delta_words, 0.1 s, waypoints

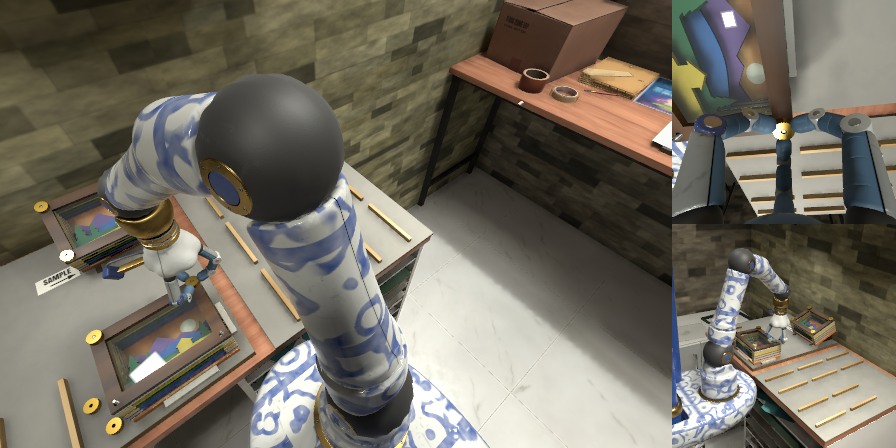R -278 565 321, 0 100 0, -3 0 100, 19, tips 0 -18 132, 16 8 132, -15 9 132. Base. Camera 663, 0 77 64, 100 0 0

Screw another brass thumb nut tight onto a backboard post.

R right 0 cw 38 close 14t500504498i495496497m506496496 B500500500
